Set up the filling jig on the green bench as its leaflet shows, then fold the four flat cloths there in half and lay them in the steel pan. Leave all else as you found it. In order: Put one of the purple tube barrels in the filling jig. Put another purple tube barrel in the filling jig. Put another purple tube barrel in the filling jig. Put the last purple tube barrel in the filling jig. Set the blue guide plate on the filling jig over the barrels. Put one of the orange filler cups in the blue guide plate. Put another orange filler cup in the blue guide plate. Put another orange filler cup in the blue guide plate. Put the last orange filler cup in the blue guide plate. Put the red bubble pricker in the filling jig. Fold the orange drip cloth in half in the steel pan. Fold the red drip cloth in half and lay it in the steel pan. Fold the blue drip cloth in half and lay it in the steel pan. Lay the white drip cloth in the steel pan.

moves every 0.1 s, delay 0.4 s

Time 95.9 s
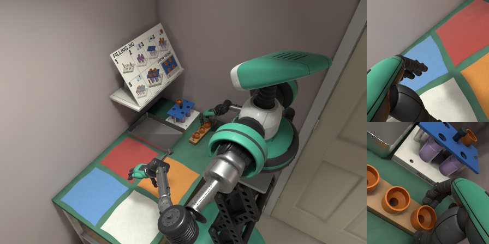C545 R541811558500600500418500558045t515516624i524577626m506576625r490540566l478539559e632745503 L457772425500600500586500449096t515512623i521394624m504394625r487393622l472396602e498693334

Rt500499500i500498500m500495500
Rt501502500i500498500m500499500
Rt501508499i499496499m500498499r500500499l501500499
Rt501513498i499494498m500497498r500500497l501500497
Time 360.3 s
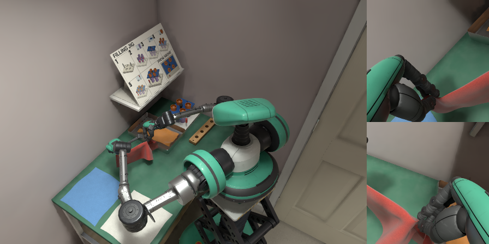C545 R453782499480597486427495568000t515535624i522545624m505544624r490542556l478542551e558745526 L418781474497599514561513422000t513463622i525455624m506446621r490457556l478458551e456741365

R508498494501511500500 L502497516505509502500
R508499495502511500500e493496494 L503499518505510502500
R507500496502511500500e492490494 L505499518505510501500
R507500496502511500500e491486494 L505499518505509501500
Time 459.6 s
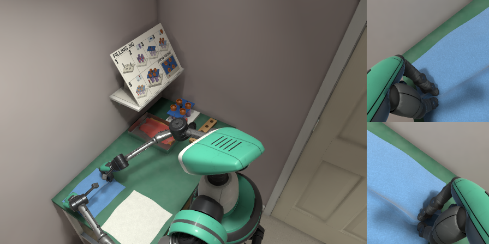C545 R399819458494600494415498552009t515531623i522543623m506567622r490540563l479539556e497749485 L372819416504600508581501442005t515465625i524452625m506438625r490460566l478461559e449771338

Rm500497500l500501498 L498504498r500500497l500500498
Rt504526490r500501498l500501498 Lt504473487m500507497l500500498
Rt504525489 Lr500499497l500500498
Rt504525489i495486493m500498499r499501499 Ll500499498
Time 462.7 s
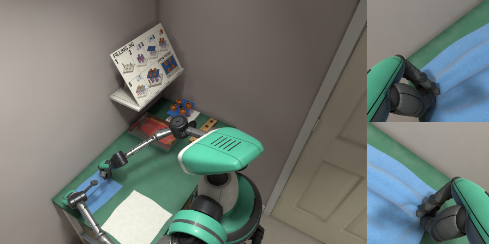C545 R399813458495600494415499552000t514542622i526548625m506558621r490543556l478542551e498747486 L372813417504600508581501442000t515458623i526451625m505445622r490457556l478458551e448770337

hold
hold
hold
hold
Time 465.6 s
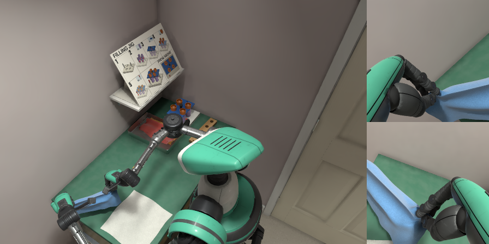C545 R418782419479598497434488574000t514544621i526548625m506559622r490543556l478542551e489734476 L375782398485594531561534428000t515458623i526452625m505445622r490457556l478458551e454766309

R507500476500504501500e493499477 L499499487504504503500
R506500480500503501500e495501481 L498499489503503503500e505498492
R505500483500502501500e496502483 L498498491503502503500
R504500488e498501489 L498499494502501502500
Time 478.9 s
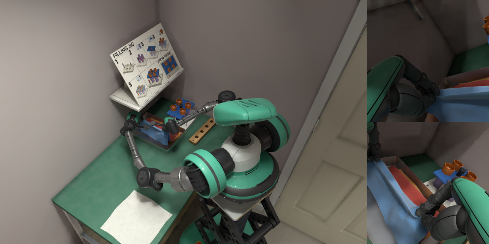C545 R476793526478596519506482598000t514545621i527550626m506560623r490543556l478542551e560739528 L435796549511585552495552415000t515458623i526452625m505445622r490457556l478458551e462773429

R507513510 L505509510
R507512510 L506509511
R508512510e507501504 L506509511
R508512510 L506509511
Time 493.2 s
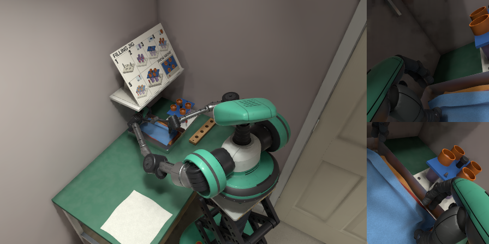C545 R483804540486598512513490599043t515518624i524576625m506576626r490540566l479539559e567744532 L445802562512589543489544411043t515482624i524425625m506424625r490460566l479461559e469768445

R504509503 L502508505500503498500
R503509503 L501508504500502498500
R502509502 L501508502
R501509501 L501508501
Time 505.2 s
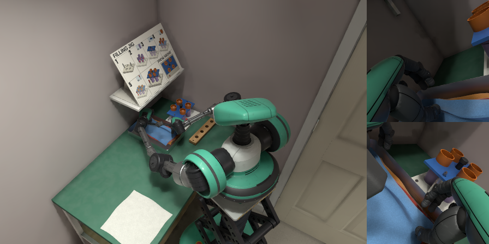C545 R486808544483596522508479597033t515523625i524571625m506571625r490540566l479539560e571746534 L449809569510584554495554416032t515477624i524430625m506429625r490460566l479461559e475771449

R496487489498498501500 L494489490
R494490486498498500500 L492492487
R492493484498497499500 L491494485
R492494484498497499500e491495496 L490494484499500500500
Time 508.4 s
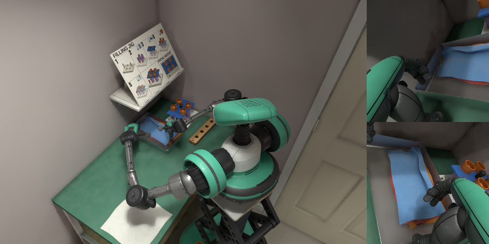C545 R482798521486599503472493596058t515510625i524583625m506584625r490540566l479539560e570741534 L434798518505595531515530406057t515489624i524417625m506417625r490460566l479461559e455770401

R502500499 L503500492496497499500
R501500499499499500500 L501500496
L500499499499500500500
hold
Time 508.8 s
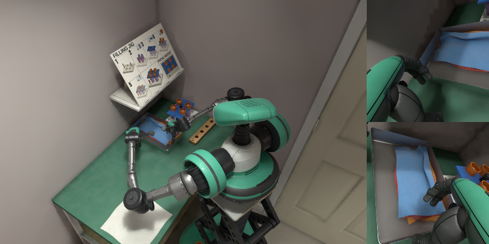C545 R484798521489599500463496593058t515510625i524583625m506584625r490540566l479539560e574740536 L437798509505598519527517405057t515489624i524417625m506417625r490460566l479461559e454766395

hold
hold
B498503507
B494509519
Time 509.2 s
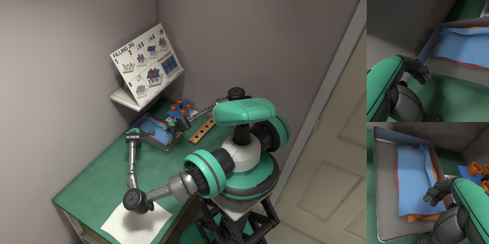C545 R485799520489599499461497592058t515510625i524583625m506584625r490540566l479539560e575740537 L437798508505598516529514405057t515489624i524417625m506417625r490460566l479461559e453766394

B489515531
B485521543
B481526555
B478530563
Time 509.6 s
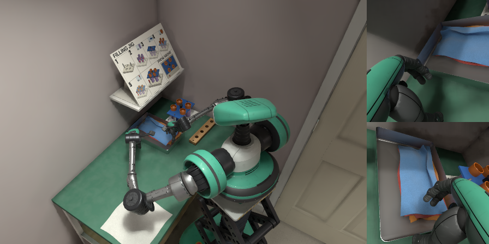C545 R483799519489599498460497592058t515510625i524583625m506584625r490540566l479539560e574740536 L436798505505599516530514406057t515489624i524417625m506417625r490460566l479461559e453766393

B475532569
B474534574
B473534575
B474534573
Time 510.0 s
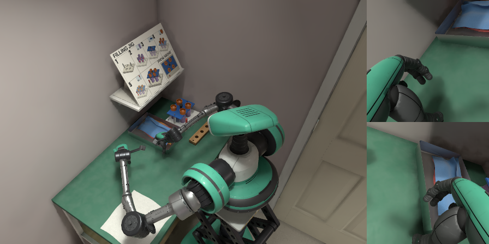C545 R468799493489599497447497585058t515510625i524583625m506584625r490540566l479539560e557740526 L423798473503599517543514411057t515489624i524417625m506417625r490460566l479461559e456766368

B475532570
B478530563
B481526554
B485521544
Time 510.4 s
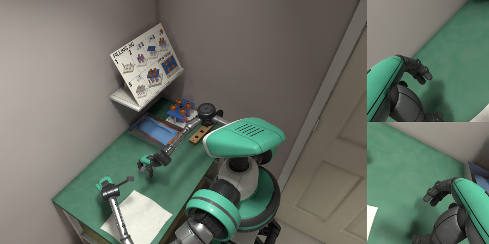C545 R452799450490599495430497571058t515510625i524583625m506584625r490540566l479539560e532740503 L413799421499598517562514423057t515489624i524417625m506417625r490460566l479461559e468766327

B489515532
B494509519
hold
hold
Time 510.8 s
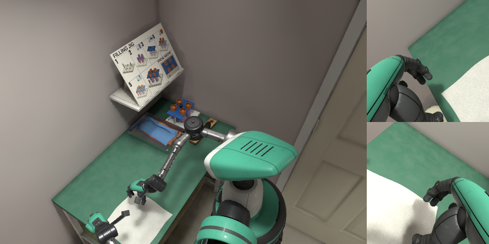C545 R446798414491599494418497557058t515510625i524583625m506584625r490540566l479539560e515740479 L413798378496598517575514435057t515489624i524417625m506417625r490460566l479461559e485766293

hold
hold
hold
hold
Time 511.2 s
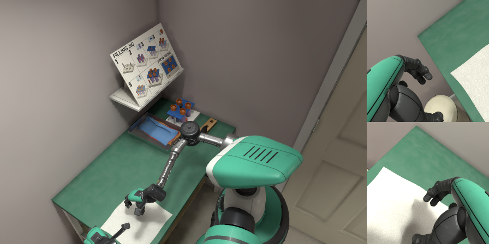C545 R446798404492599493416497553058t515510625i524583625m506584625r490540566l479539560e510740470 L414798367495598517578514439057t515489624i524417625m506417625r490460566l479461559e493766283

hold
hold
R502501502 L502501502
R504502504 L505502503499500499500
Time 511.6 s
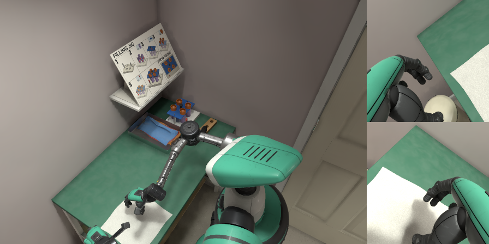C545 R446798404492599493416497553058t515510625i524583625m506584625r490540566l479539560e510740470 L414798367495598517578514439057t515489624i524417625m506417625r490460566l479461559e493766283

R507504507 L510504505499499498500
R510506510500500499500 L513506508499499498500
R512508513 L516508510498499498500
R513509515501499499500 L517508511497499498500
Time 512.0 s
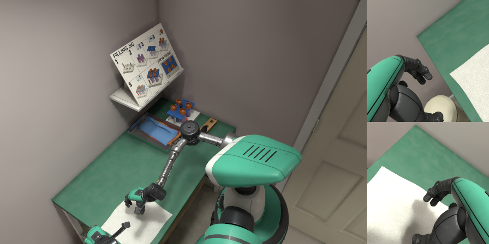C545 R446799405492599493416497553058t515510625i524583625m506584625r490540566l479539560e510740470 L415799368495599516578514439057t515489624i524417625m506417625r490460566l479461559e493766283

R514509515 L518508510497499497500
R514509515 L518509511498498497500
R514509515500500499500e511499513 L518509512498498497500
R514509514 L517509511498499497500
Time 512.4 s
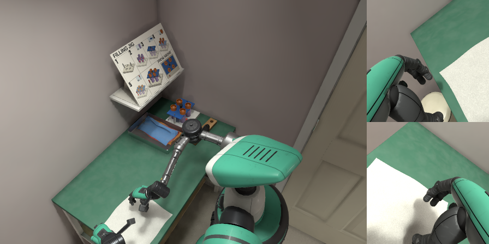C545 R451802410492599493415497553058t515510625i524583625m506584625r490540566l479539560e513741475 L421802371498599514579510440057t515489624i524417625m506417625r490460566l479461559e493767284

R512510513500499499500 L516510510498499498500
R510513511 L514513508498499498500
R506516507501500499500 L509516505
R503520503 L504519502
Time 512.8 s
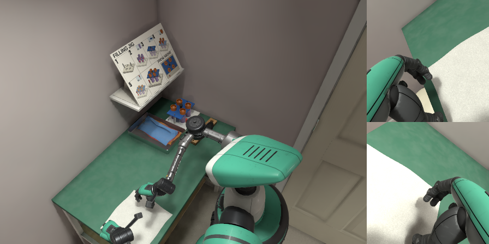C545 R457806417494600493415498553058t515510625i524583625m506584625r490540566l479539560e518742481 L428806376502599511581504441057t515489624i524417625m506417625r490460566l479461559e493770286

R501520500 L501519500
R500517500 L500517500
R500512500 L500513500
R501508500 L501508500
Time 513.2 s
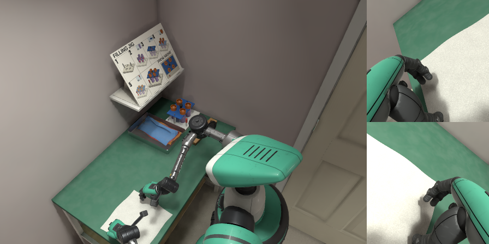C545 R460812421495600494415499552058t515510625i524583625m506584625r490540566l479539560e522744485 L433812379504600509582501442057t515489624i524417625m506417625r490460566l479461559e494772288

R501504500e499499500 L500504500
L500502500
hold
hold
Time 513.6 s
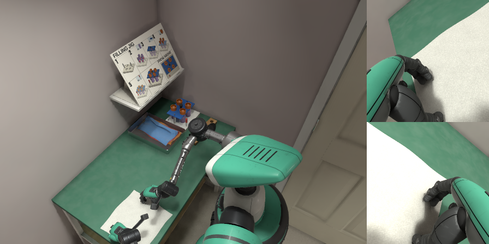C545 R460819421495600494415498552058t515510625i524583625m506583625r490540566l479539560e522748484 L434819379505600509581501442057t515489624i524417625m506417625r490460566l479461559e495775288

Rt500504499i500497500m500498500 Lt500496500i500503500m500502500
Rt500506499i500495500m500495500 Lt500493500i500506500m500505500
Rt500506500i500495500 L500502500
Rt500505500i500495500 Li500505500
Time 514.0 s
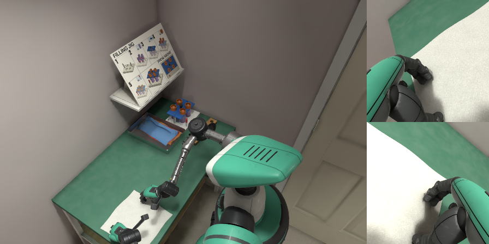C545 R460819421494600494415498552058t515511625i524583625m506583625r490540566l479539560e522747484 L433819379504600509581502442057t515490624i524417625m506417625r490460566l479461559e495775288

Rt500505500i500495500m500500501 Li500505500m500505500
Ri500495500 Lm500505500
Ri500495500 Lt501495500i500504500
Rt500505500i500496500 Lt500495500i500504500m500505500
Ri500496500 Li500504500m500505500
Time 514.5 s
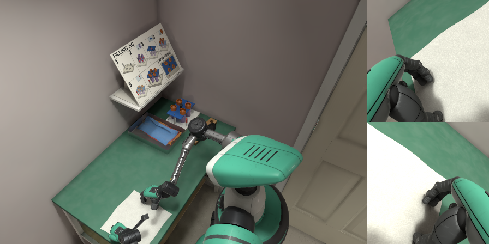C545 R460819421494600495415498552052t515513624i524578625m507583625r490540566l479539560e522747484 L434819379504600509581502442051t514487624i524423625m506419625r490460566l479461559e495775288

Ri500496500 Lt500495500i500504500m500505500
Rt500505500i500496500 Lt500495500i500504500m500505500
Ri500496500 Lt500495500i500504500m500506500
Rt500505500i500496500 Lt500495500i500504500
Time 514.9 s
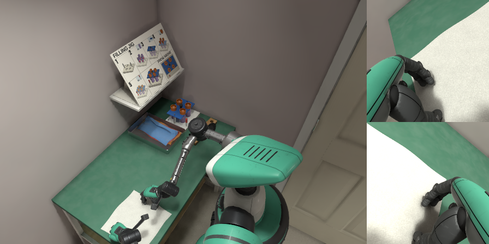C545 R460819421494600495415498552048t515515624i524571625m507584625r490540566l479539560e522747484 L434819379504600509581502442045t515485624i524428625m506422625r490460566l479461559e495775288

Rt500506500i500496500 Lt500495500i500504500m500506499
Ri500496500 Lt500495500i500504500m500507499
Rt500501500i500495500 Lt500495500i500504500
Ri500495500 Lt500495500i500504500m500505500
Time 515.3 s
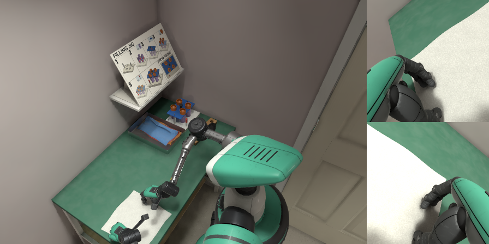C545 R460819421494600495415498552045t515516625i524567625m507584625r490540566l479539560e522747484 L433819379504600509581502442038t515482624i524433625m507424626r490460566l479461559e495775288

Ri500495500 L499503500t500494500i500504500m500505500
Ri500495500 Lt500493500i500504500m500505500
Ri500495500 Lt500497499i500504500m499506499
Ri500495500 Li500505500m499506499
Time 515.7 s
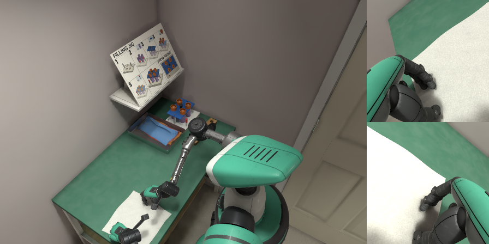C545 R461819421494600494415498552041t515517625i524562625m507584625r490540566l479539560e522747484 L434819379504600509581502442029t515478625i524438625m507430625r490460566l479461559e495775288

Ri500495500 Li500505500m500506499
Ri500495500 Li500506500
Ri500494499 Li499506500m500501500
Rt500508499i499497499m500497500 Li499507499
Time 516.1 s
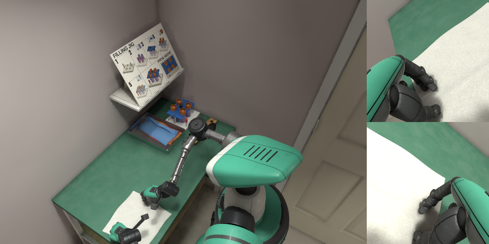C545 R460819421494600494415498552039t515516625i524555625m507584625r490540566l479539560e522747484 L434819379504600509581502442024t514477625i524443625m507433626r490460566l479461559e495775288

Rt501520497i497493497m499491499r500500498l500500498 Lt500493499i498505498m499504499
Rt502531492i496490495m499485497r500500497 Lt501482496i497509496m499510497r500500498l500500498
Rt503531490i497490495m499482496l501500497 Lt503471491i496513494m499515494r500500497
Rt502522492i498493496m500484497r500500497 Lt503472490i496515494m499515494l501500497
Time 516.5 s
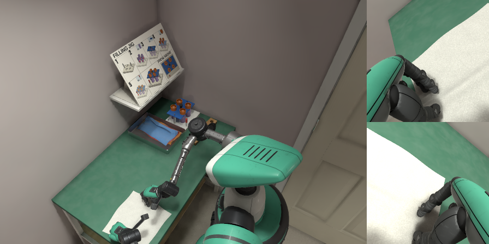C545 R460819421494600494415498552036t515516625i524550626m507583625r490540566l479539560e522747484 L433819380504600509581502442020t515476624i525447626m507435626r490460566l479461559e495775288

Rm500490498r500500497l501501497 Lt502478491i496513494r500500497
Rt504520493m500495499 L500503499t502479491i496514493m500508497r500500497l501499498
Rt504519493m500496500r500500497l500500498 Lt502478491i495515493m500508497l500500498
R499500500m500496500l500500498 L500500500500500500500i494513494r500500497l500500498
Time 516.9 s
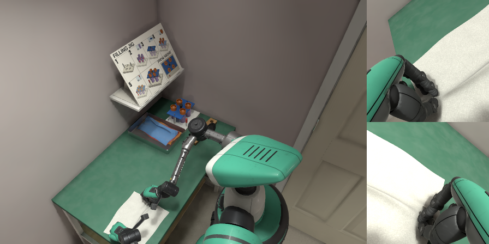C545 R460819421494600494415498552008t514534622i521541622m506573623r490540564l479539558e521748484 L433819380504599509581502442003t516465622i523452624m506442623r490460564l479461558e495775288

Rt505519493m500496500r500501497l500500498 Lt503479491i495514493m500507497l500500498
Rt505518492m500496499l500501498 Lt504478491m500508497r500499497l500499498
Rr500501498l500501498 Ll500499498
Rt506517493m500496499 Lr500499498l500499498
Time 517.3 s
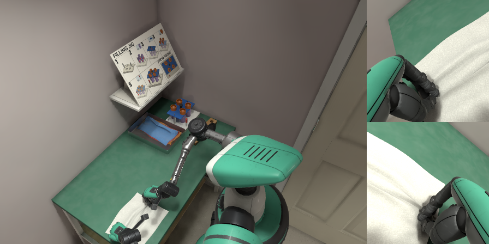C545 R461819421495600494415498552000t513539621i522544623m506562621r490540560l479540555e522748484 L433819380504599509582502442000t515461621i524453625m506448622r490460561l479460555e495775288

Rr499501499l500501499 Lm499509496r500499498
Ll500499499
R500499500r499501499 L499500500r500499499
R500496500t506517492r500501499 L499497500r500498499
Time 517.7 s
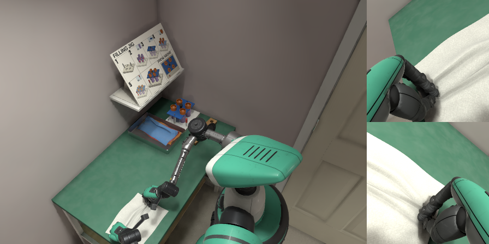C545 R460819421495600494415499552000t512543620i522544623m506560622r490541558l479541552e521748484 L434819380504599509582502442000t514460622i524453625m506448623r490459558l478459553e495775288

R500492501 L500493500
R500489501 L500490499
R500488500 L500489499m499510495
R501488500 L500489500
R501488500 L500488500
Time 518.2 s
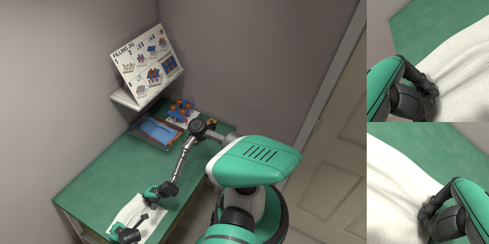C545 R460819421495600494415499552000t512544620i522544624m506560622r490542556l478542551e521747484 L433818380504599509582502442000t514459622i524452625m506448623r490458556l478458551e495775288

R500489500 L500488500499500500500t504479491
R500489500 L500489500
R500489500 L500490500
R500491500500500501500 L500492500t504479490
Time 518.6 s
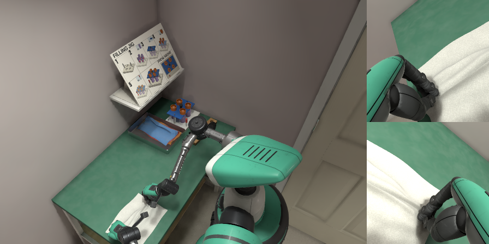C545 R461814421495600494415499552000t512544620i522544624m506560622r490543556l478542551e522745485 L433814380504599509582502442000t514459622i524452625m506448623r490457556l478458551e494774288

R500494500 L500495500
Re500496501 L500497500
hold
hold
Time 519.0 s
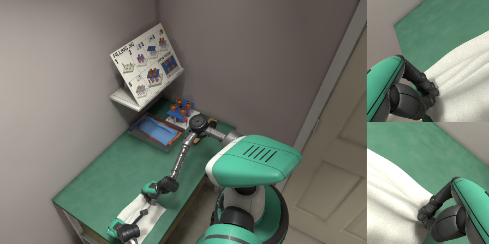C545 R460809421495600494415499552000t512544620i522544624m506560622r490543556l478542551e522744485 L433809380504600508582501442000t514459622i524452625m506448624r490457556l478458551e493772288

hold
hold
hold
L500500499
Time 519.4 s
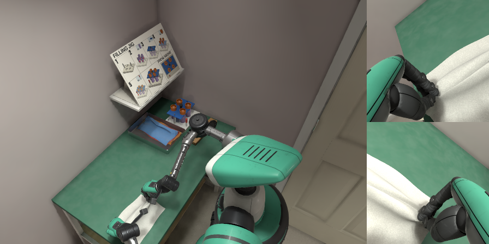C545 R460807421494600494415498552000t512544620i522544624m506560622r490543556l478542551e522742485 L433807380504600508582501442000t514458622i524452625m506448624r490457556l478458551e493772288

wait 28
R500497499 L500497500
R501493499 L500493499
R501487499 L500487499
R501483499 L500483500
R501478498 L498478500500501500500
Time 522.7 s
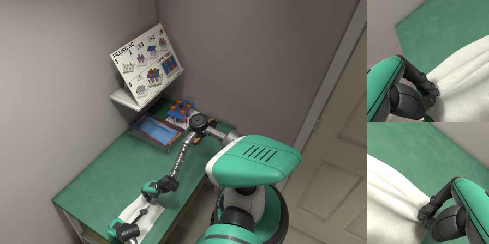C545 R460807421494600494415498552000t512544620i522544624m506560622r490543556l478542551e522742485 L433808379504600508582501442000t514458622i524452625m506448624r490457556l478458551e493772288

R501475495499501501500e498488500 L496474498501502501500
R499473492499502502500e495487496 L494472496502503503500
R498473488500503503500e492489493 L491473495503504504500
R498475484500503503500 L487475494504504505500
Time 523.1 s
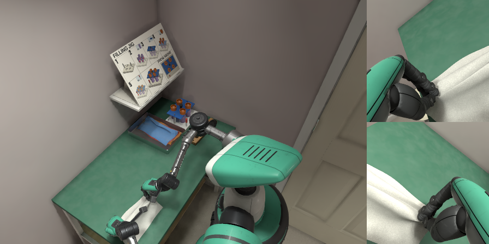C545 R461801420494600494415498552000t512544620i522544624m506560622r490543556l478542551e522741486 L433802379504600508582501442000t514458622i524452625m506448624r490457556l478458551e492771288

R496480481499504503500 L484480492505505506500
R494486477499506503500 L481486491506506507500
R492491473500506503500 L478492489507506507500
R491494471500506504500m499496499 L476494488507505507500
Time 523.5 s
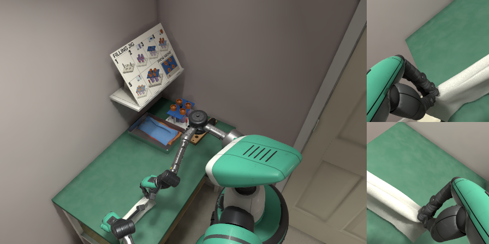C545 R460790416490599493417495555000t512544620i522544624m506560622r490543556l478542551e520736484 L430790378500599512578507438000t514458622i524452625m506448624r490457556l478458551e490767287

R491495470500507504500e480498468 L476496488507505507500
R491496470500506503500 L477497489507505507500
R491497471500506503500 L479497489506504506500
R491498471500506503500 L480498489506504505500
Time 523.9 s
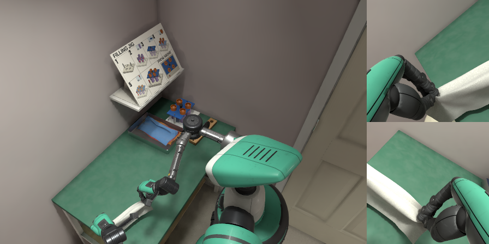C545 R457784405485599494422492562000t512544620i522544624m506560622r490543556l478542551e513735475 L421784374491597521571521433000t514458622i524452625m506448624r490457556l478458551e492765283

R491499471500505503500 L481500489506503505500
R491500471500505503500 L482500489505503505500
R491500473501505503500e493499467 L484500490505503505500
R492500478501504502500e495498472 L487500492504503504500
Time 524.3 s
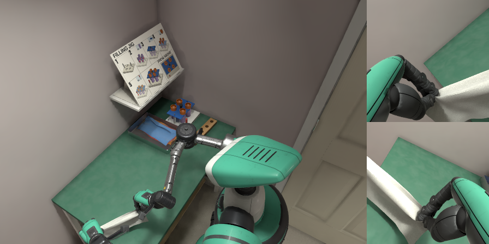C545 R453783392479598495429488569000t512545620i522544623m505560622r490543556l478542551e505735461 L411783369484594530564534431000t514458622i524452625m506448624r490457556l478458551e493765282

R494500482500503502500e497500478 L489500494503502503500
R496500487 L492500496502501502500t503485493m499509495
R497499492500501501500 L495500498502501502500
L498500499
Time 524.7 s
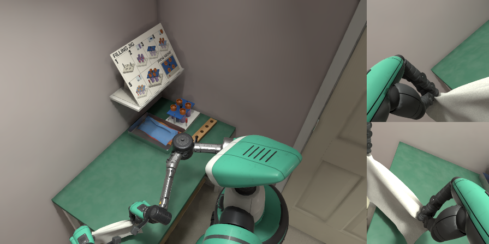C545 R449783380475597498435485574000t512545620i522544623m505560622r490543556l478542551e501736445 L403783364479590538558543431000t515454620i522456624m506449623r490457556l478458551e494766282

Li497507496
R501499500
hold
Lt506492496i502504498m500507496r499499498l500499498
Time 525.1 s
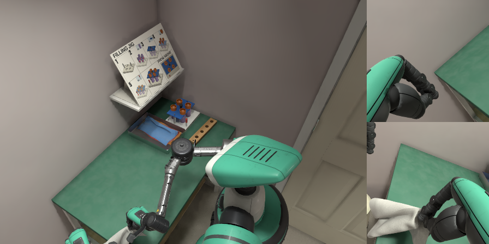C545 R447783375474597499437484576000t512545620i522544623m505560622r490543556l478542551e500736438 L400783363477588542555547431000t513453620i522456623m506449623r490457556l478458551e493768284

Lt505500500i504499501m500503499
R500500500 Lt503509503i505495503m500498501r499499498
Lt501510502i503495502r500501501l501501501
Li503496502m500498501r500501503l501502503
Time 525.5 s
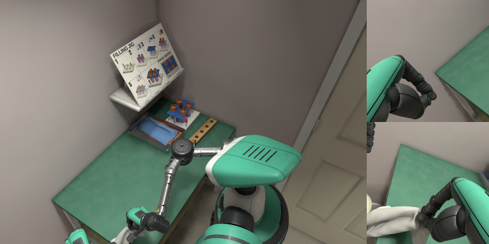C545 R447783375474596499437484576000t512545620i522544623m505560622r490543556l478542551e500736437 L400783363477588542555547431000t510454620i518456623m506447624r490457555l478458551e493768284

Li502497501r500502505l501502504
Lt502495499i500501500m500503499r500501504l501501504
Lt501503502i500497501m500502501r500502509l501502508
Lt501502502m500503500
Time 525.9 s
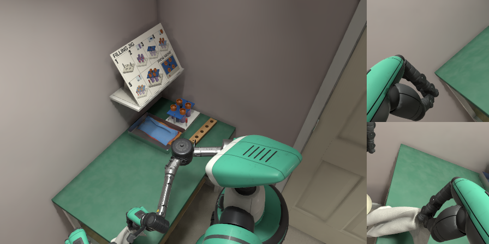C545 R447783375474596499437484576000t512545620i522544623m505560622r490543556l478542551e500736437 L400783363477588542555547431000t512461622i523453625m506446625r490457555l478458550e493768284

Lt500506502i501489501m500493501
R501499503 L501500501499500500500t500508501i501486500m500487500
R502499507499500499500 L502499501498500499500t501512501i500484500m500483500
R503499512499499499500 L503498502498500498500t501516501i500482500m500484500
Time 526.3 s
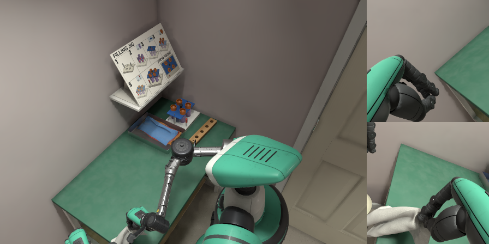C545 R447783375474596499437484576000t512545620i522544623m505560622r490543556l478542551e500736437 L400783363477588542555547431000t514462622i524451625m506447626r490459563l479461557e493768284

R504499516500498499500 L504498502498500498500t501517501i499483500m500482500
R506498520500498498500 L505498503497500497500t500514500i499484499m500486500
R507497523499498498500 L506496504496500496500
R507498526499498498500e507496529 L506495504495500497500
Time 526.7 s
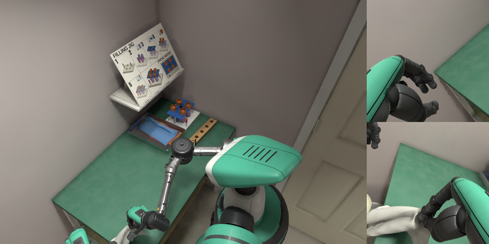C545 R448783377475597498437485576000t512545620i522544623m505560622r490543556l478542551e501736439 L400782363478589540555546430024t514473624i525435626m506433626r490460566l479461560e493768284

R507499528499497497500e508495529 L507497504495500496500
R507498528499497497500e510497530 L507496504496500496500
R507498527499497497500e511499529 L507497505496499496500
R508500527500497498500e513498529 L508497505495498496500
